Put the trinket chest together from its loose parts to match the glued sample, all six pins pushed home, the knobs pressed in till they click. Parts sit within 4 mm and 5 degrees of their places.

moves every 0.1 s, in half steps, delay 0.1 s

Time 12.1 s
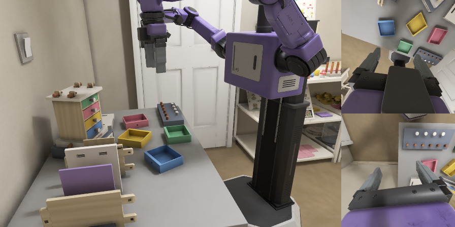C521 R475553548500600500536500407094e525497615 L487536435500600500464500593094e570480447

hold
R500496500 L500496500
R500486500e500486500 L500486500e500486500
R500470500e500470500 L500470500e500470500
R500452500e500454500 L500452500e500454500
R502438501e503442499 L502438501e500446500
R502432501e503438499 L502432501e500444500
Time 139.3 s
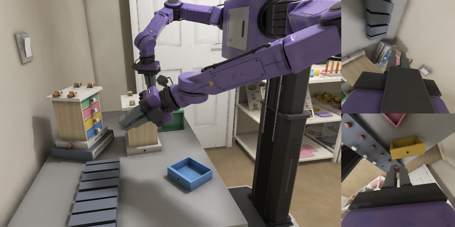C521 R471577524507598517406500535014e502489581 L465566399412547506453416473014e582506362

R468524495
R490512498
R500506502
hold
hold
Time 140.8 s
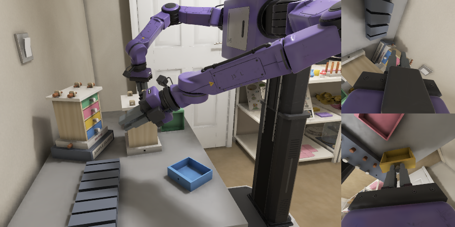C521 R465584522506598516406500535014e500493579 L465566399412547506453416473014e582506362

R502520502
hold
hold
R502516502
R502504502
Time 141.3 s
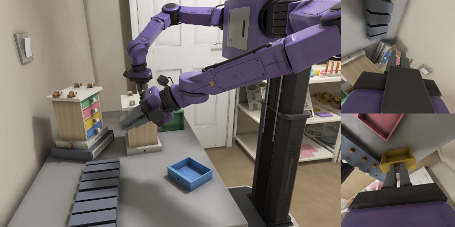C521 R465584522505598517406499535014e500494579 L465566399412547506453416473014e582506362

R502490502
R500476500
R500464500
R500468498
hold
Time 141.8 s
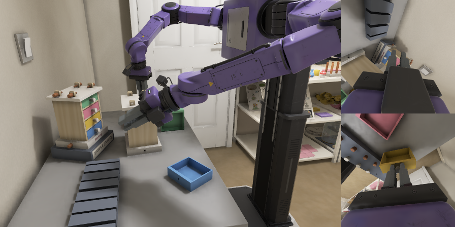C521 R465580523506598516406500535014e501491579 L465566399412547506453416473014e582506362

hold
hold
hold
hold
hold
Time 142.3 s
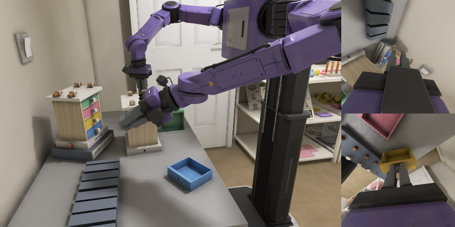C521 R465580522506598516406500535014e501491579 L465566399412547506453416473014e582506362

R489492504490504512500
R478486509482508523500
R469482513474512534500e532506576
R469484515471514538500e537512581
R471486513471514540500
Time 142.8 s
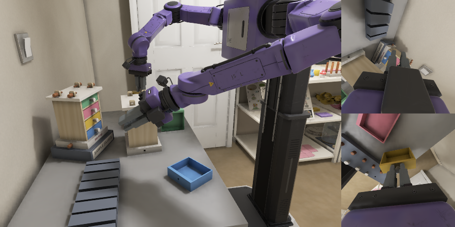C521 R461577524491600505409490541014e505492589 L465566399412547506453416473014e582505362

R472490511471514540500
R476494510473514540500
R480498511473516540500
R484502511473516540500
R490506512473516540500
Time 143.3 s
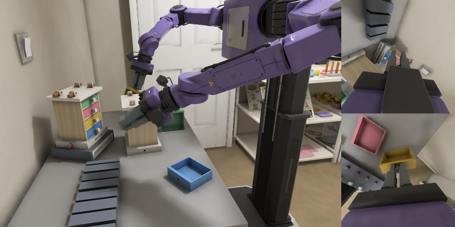C521 R456576526464593489419475553014e513495602 L465566399412547506453416473014e582505362

R494508511475516540500
R499510508475516540500
R505514505475516540500
R511516504475518540500
R518516503475518540500
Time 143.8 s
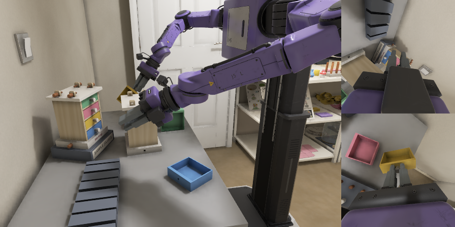C521 R456579528438576480435465567014e520503610 L465566399412547506453416473014e582505362

R524516502475518540500
R531516497475520542500
R538514492475520542500
R547510484473520540500e502562488
R557506477473520540500
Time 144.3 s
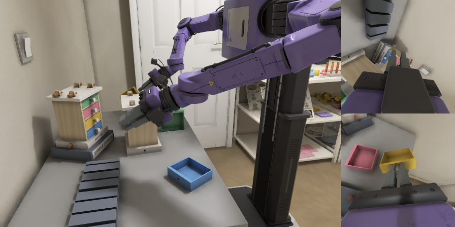C521 R463582528417552479456462581014e523513611 L465566399412547506453416473014e582505362

R568500467473520540500
R580494457473522540500
R593482443472520536500
R603472430472520534500e477598419
R605460418473518528500e487604411
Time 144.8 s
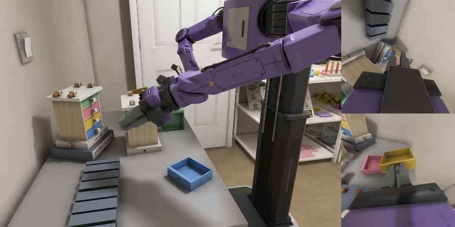C521 R479581519405525484477470592014e519529601 L465566399412547506453416473014e582505362

R604454410476516524500e500610405
R598450403479512519500e516610403
R591450396482508513500e531608400
R584450388482504509500e544604398
R577454383483502505500e549594391
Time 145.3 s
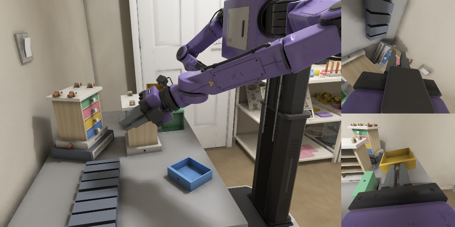C521 R498571499401512490488482598014e522551582 L465566399412547506453416473014e582505362

R568468376483500503500
R560484370484496499500
R547512366485492495500
R534540368487490492500
R516572379488488490500
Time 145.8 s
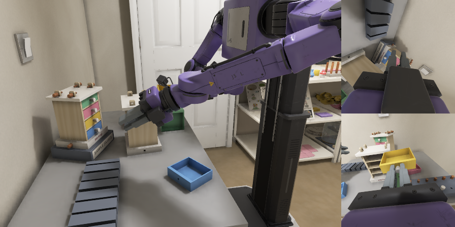C521 R510570473401511487486493599014e529562557 L465566399412547506453416473014e582506362

R504594393490488488500
R488600415492488488500
R477594433496490489500
R476566460
R479538480499496496500
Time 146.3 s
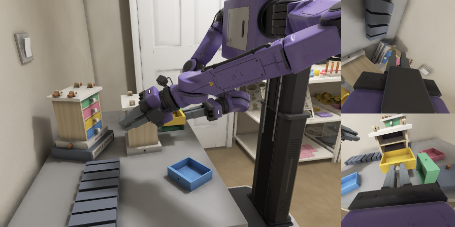C521 R509587456403516480480499598014e526558540 L465566399412547506453416473014e582506362

hold
hold
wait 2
R500500500
hold
hold
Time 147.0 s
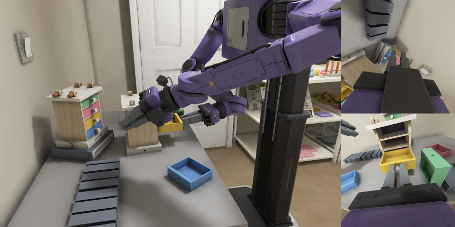C521 R507589455404517479479500598014e526557540 L465566399412547506453416473014e582506362

R496500499
R490502496
R481500495
R471500493
R453500490e489492502
R435500487
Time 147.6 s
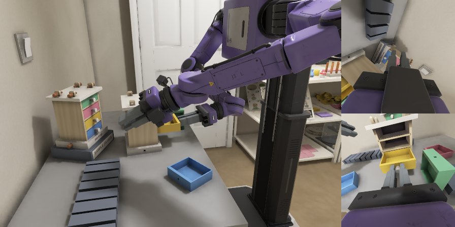C521 R503589454404517479479500598014e524556539 L465566399412547506453416473014e582506362

R424500483
R418498482
R424500483
R434498485
R453500490
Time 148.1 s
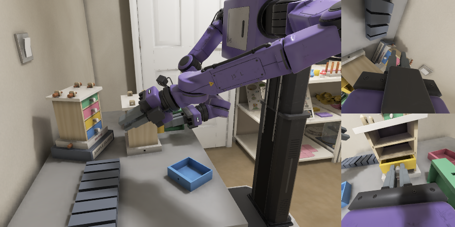C521 R488589450404517479479500598014e521553539 L465566399412547506453416473014e582506362

R471498493
hold
R494500499
hold
hold
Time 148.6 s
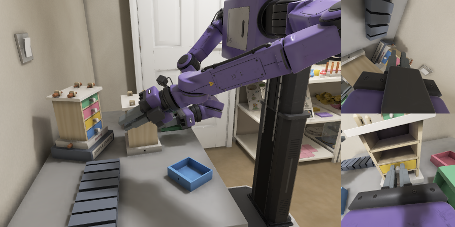C521 R484589450404517479479500598014e520552538 L465566399412547506453416473014e582506362

hold
R500500500500500500510
hold
hold
hold
R527494507502498498500 L517510495498492488500
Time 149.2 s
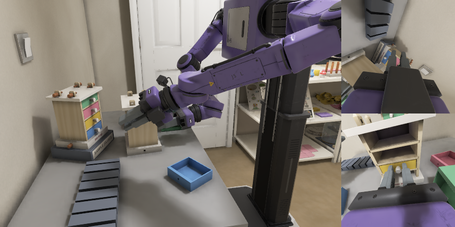C521 R484589449404517479479500598024e520552538 L465566399412547506453416473014e582506362

R551490513505496495500e503508517 L537522488494486475500
R560488514513488486500 L553530485492480464500
R552488515518482479508 L560534484491478460500
R538484513525476472500 L558534483491478458500
R530480515527474470500 L553534485491478456500
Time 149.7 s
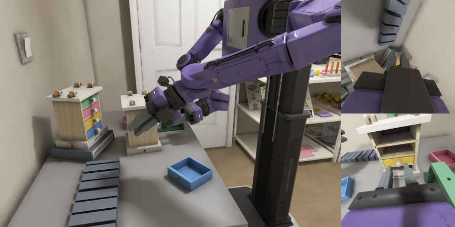C521 R493587452408529473470494595032e518552544 L474572396424564493440426471014e583504362

R523474522528472468500 L551532484491478456500
R517468531528472466500 L549528486491480456500e477500504
R511466544528474466500 L549526488491480456500e471502503
R507466556528476464500 L546524490491480458500
R503468565528476466500 L544524489491478458500
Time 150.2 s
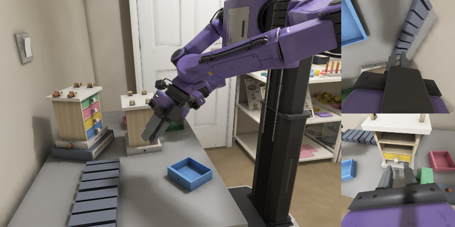C521 R497581459424555465451485586032e511546557 L484578393448583479425444465014e579504362

R504472574528478464500 L542522491491478458500
R505478576530478465500 L540520491491478458500
R507484578530480465500 L540518493491478456500
R509490577532480465500e495468566 L537516494491478456500
R509494577532480465500e498468560 L537514494491478458500
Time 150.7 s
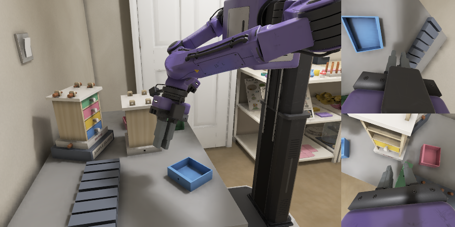C521 R498577474445578469434483573032e508537572 L492582391479592468417465455014e569503364

R510498573532480465500 L536514494493478458500
R510502571532480465500 L536514494493478458500
R513506567532480465500 L534514493493478458500
R512510563532480467500 L532512493491478458500
R510512559534480467500 L532512493491478458500
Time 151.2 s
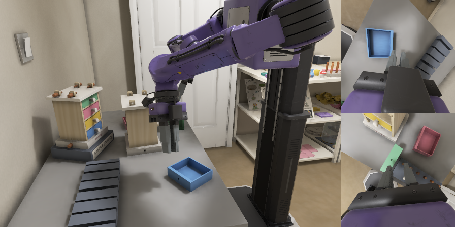C521 R500577488469593482421485559032e507531581 L499585390511592462418487444014e558502368

R511516555534480467500 L527510494493480460500
R512518549534480465500 L521508497495484471500e460506522
R511520542534480465500 Le478508512
R510524534534478467500
R509528528532480469500
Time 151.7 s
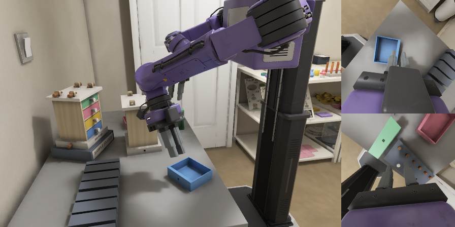C521 R502581497493600502411493544032e505526580 L503586389532587461423500436014e550502372

R509538520527482474500
R506542513522486479500
R503536507
R501526504
hold
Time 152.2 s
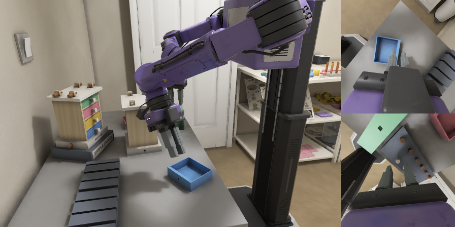C521 R504588500506599516406500535032e503525575 L503586389532587461423500436014e550503371

hold
R502502500500500500500
hold
R500500500
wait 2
R502518502
R501536504e510524502
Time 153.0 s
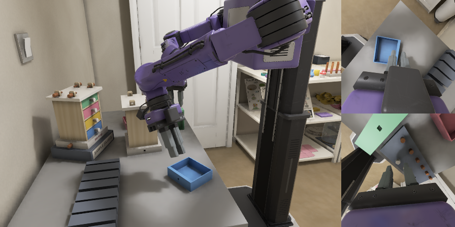C521 R504589500506599516406500535032e503526575 L503586389532587461423500436014e550503371

R503554505
R501556504
R501544504
R502528502
hold
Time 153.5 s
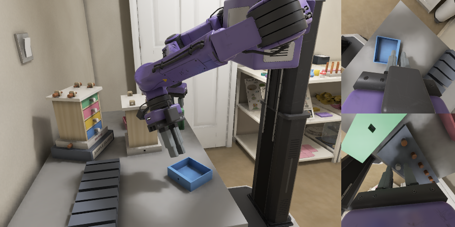C521 R504598501506599516406500535032e505531575 L503586389532587461423500436014e550503371

hold
hold
R500500500500500500468
hold
hold
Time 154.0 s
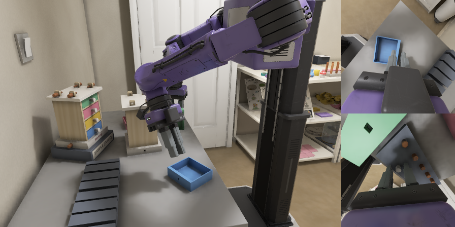C521 R504599501506599516406500535014e505531575 L503586389532587461423500436014e550503371

hold
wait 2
R501472496500498500500
R500444490500494500500
R496414465498480498500
R492402438498468498500
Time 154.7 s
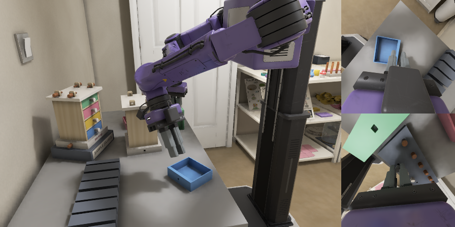C521 R504592499505599516405500532014e504528574 L503586389532587461423500436014e550503371

R484404414498456498500
R478416403500452500500e472446404
R475440409500450500500
R477464421500452500500
R481496446500456502500
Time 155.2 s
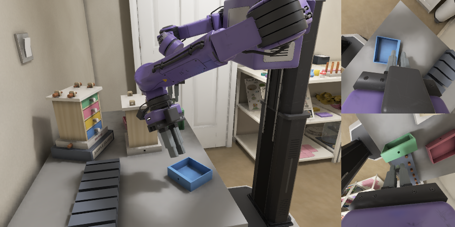C521 R500577482501599517400501500014e498517556 L503586389532587461423500436014e550503371

R487518467500462502500
R492526485
R497520493500488502500
R500512498
hold
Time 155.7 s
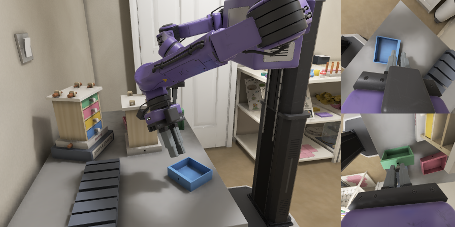C521 R498580478497598517401500484014e498517552 L503586389532587461423500436014e550503371

hold
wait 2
R500504500
R500510500
R500514500
R500518500
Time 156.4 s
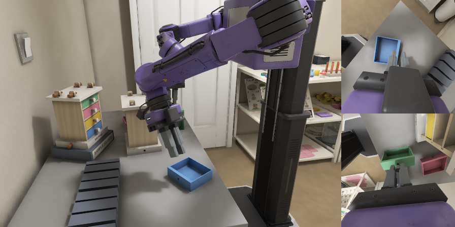C521 R498581477497598517401500484014e498518551 L503586389532587461423500436014e550503371

R500518500
R500520502
R500518502
R500522502
hold
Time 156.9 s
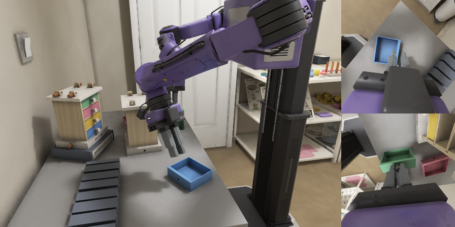C521 R498584478497599517401499484014e499519551 L503586389531587461423500436014e550502371

hold
hold
R500514502
R500502502
R500488500
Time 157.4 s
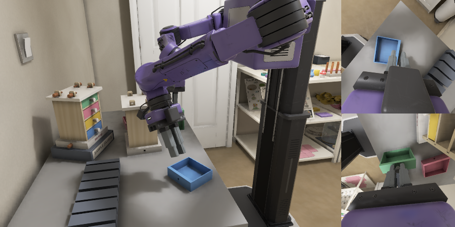C521 R498585478497599517401499484014e499519551 L503586389531587461423500436014e550503371

R500474500
R500464500
R502470500
R502482500
hold
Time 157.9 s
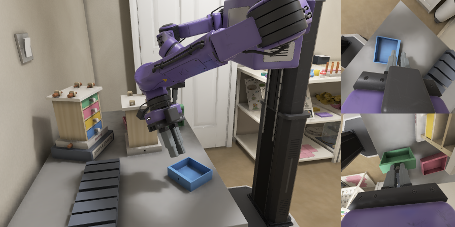C521 R498580478497599517401500484014e498516552 L503586389532587461423500436014e550503371

hold
hold
hold
R510480491489508506500
R517464483477516514500
R522458477468524519500
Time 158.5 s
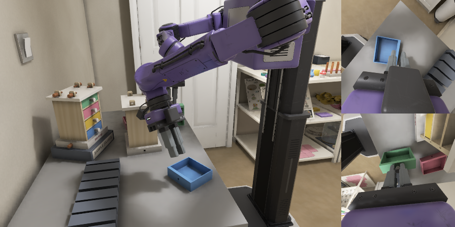C521 R499578477496599515401498485014e498516553 L503586389532587461423500436014e550503371

R522466477466526523500
R520478479466528523500e507530534
R517488481466528523500e511540532
R515496484464528522500e513540533
R514502488464526522500e515540533
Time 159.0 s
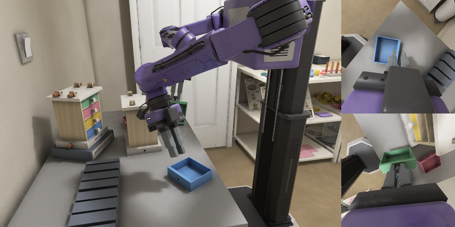C521 R503573472481598493402481506014e499522559 L503586389532587461423500436014e550502371

R516508490464526522500
R515514494466528523500
R515520496466528523500
R514522498466528523500
R516526501466528523500
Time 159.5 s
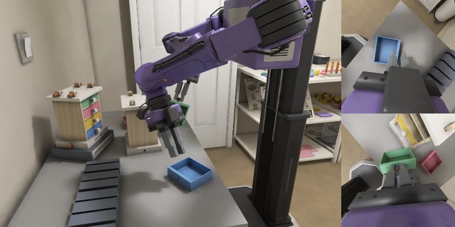C521 R506575471463590476409471531014e503529565 L503586389532587461423500436014e550503371

R516526501466528523500
R516528503466528523500
R516526501466528523500
R514524500466528523500
R514522498465528525500
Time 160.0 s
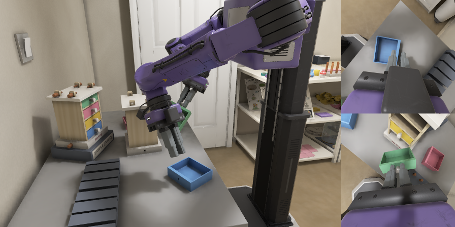C521 R509580471444575465423468555014e507537567 L503586389532587461423500436014e550503371

R513518496465528525500
R511512494466528523500
R510504489466528523500
R507498485466530523500e519534457
R506492479466530523500
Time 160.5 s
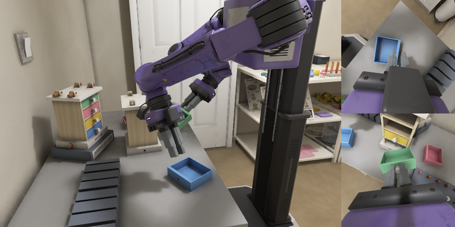C521 R511583470426556462441473576014e510543562 L503586389532587461423500436014e550503371

R502484474466530523500
R499476469466528523500
R496468465466528523500
R495460459466528523500
R492454454466528521500
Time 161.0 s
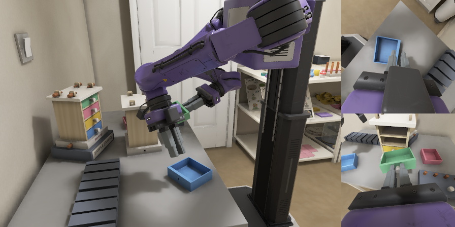C521 R511579464412534468461485591014e514548549 L503586389532587461423500436014e550503371

R486452451468526519500
R479454454473524518500
R479468468482516513500
R485482481
hold
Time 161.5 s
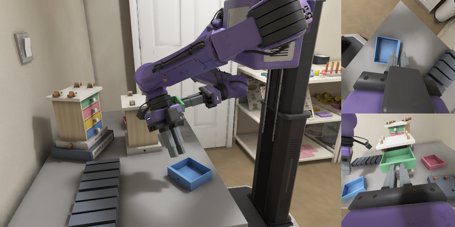C521 R508571456404518479478499598014e518550539 L503586389532587461423500436014e550503371

hold
hold
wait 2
R496500499
R490498498
R480498497
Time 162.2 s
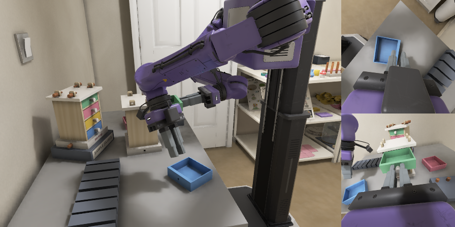C521 R507571455404517479478500598014e517549538 L503586389532587461423500436014e550503371

R471498493
R453500490
R438500485
R424500483
R418498482e486486510
